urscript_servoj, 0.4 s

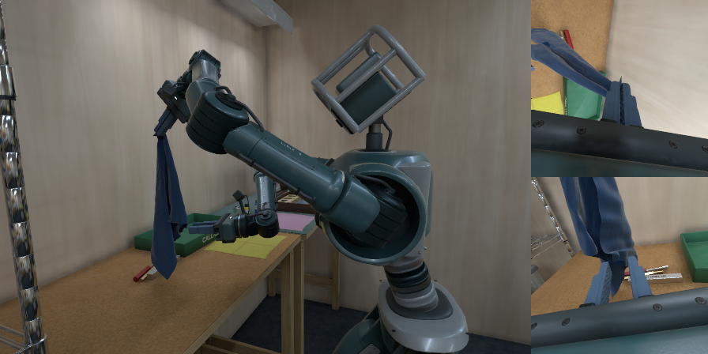R joints 100 13 -121 120 3 -96 -60, 507 -2 163, 99 11 -8, 11 -99 1, 25. L joints 122 17 -79 74 -99 88 -44, 571 39 441, 69 -12 -71, 69 -16 70, 2. Torso joints 349. Base. Camera 101 801 434, 24 -96 -14, -97 -24 -2
servoj([1.7485, 0.2285, -2.1034, 2.0987, 0.0524, -1.6748, -1.0534]) # right
rq_move(197) # right
servoj([2.1338, 0.2906, -1.3811, 1.2844, -1.7327, 1.5341, -0.7665]) # left
rq_move(250) # left
set_torso([0.349])
set_base([0.000, 0.000, 0.0000])

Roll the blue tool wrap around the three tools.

servoj([1.7166, 0.1867, -2.0753, 1.9850, 0.0950, -1.6838, -1.0647]) # right
servoj([2.1337, 0.2916, -1.3809, 1.2857, -1.7330, 1.5334, -0.7660]) # left
rq_move(244) # left
set_base([0.000, 0.000, -0.0002])
